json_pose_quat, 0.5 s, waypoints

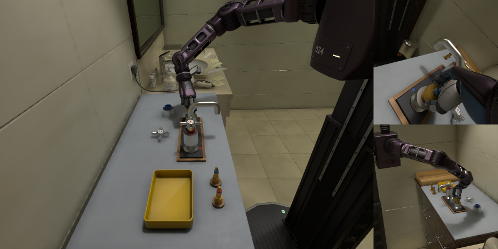R 438 -274 915, 0 0 -100, -19 98 0, 33, tips 14 17 104, 20 62 105, 5 62 105, -8 34 53, -18 33 47. Base. Camera 503 477 1321, -5 -84 -54, -100 8 -3
{"arm": {"position": [0.438, -0.274, 0.915], "rotation": [0.001, -0.095, 0.995, 0.001], "gripper": 0.033, "thumb": [0.014, 0.017, 0.104], "index": [0.020, 0.062, 0.105], "middle": [0.005, 0.062, 0.105], "ring": [-0.008, 0.034, 0.053], "little": [-0.018, 0.033, 0.047]}, "base": [0.000, 0.000, 0.000]}

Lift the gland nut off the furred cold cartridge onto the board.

{"arm": {"position": [0.438, -0.273, 0.915], "rotation": [0.000, -0.602, 0.798, -0.002], "gripper": 0.018, "thumb": [0.014, 0.032, 0.101], "index": [0.019, 0.053, 0.104], "middle": [0.005, 0.053, 0.102], "ring": [-0.008, 0.034, 0.049], "little": [-0.018, 0.033, 0.044]}}
